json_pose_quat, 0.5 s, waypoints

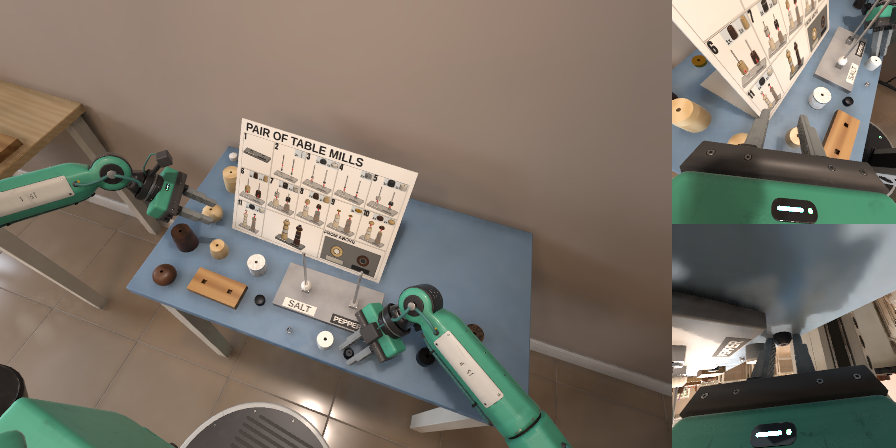R 421 -88 16, -56 43 -71, -61 -79 0, 25. L 532 347 127, 35 -65 -67, -88 -47 0, 40. Base. Camera 242 -109 806, 50 21 -84, 45 -89 4
{"right": {"position": [0.421, -0.088, 0.016], "rotation": [0.122, -0.875, 0.296, 0.364], "gripper": 0.025}, "left": {"position": [0.532, 0.347, 0.127], "rotation": [0.208, 0.783, -0.470, 0.350], "gripper": 0.040}, "base": [0.000, 0.000, 0.000]}

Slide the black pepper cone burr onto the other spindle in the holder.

{"right": {"position": [0.422, -0.088, 0.036], "rotation": [0.123, -0.875, 0.296, 0.363], "gripper": 0.009}}
